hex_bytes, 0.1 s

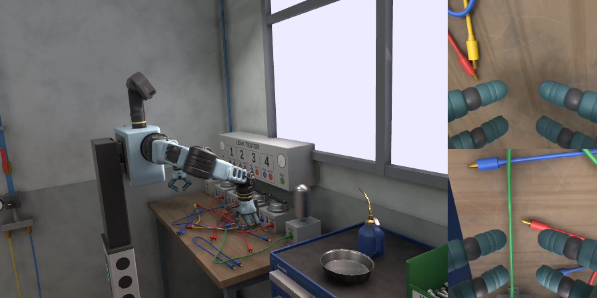R 52 568 1304, -1 100 0, -43 0 90, 23, tips 19 -20 109, 19 20 109, -19 20 109, -19 -20 109. L -297 572 1934, 0 100 0, -98 0 -20, 23, tips 19 20 109, 19 -20 109, -19 -20 109, -19 20 109. Base. Camera 674, -1 17 99, 100 7 0

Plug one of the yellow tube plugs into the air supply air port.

7D57FF81080080B800CA18008008008008008008008008008008008007F67D680E7ED804800C9D8008008008008008008008008008008008008C77F8804
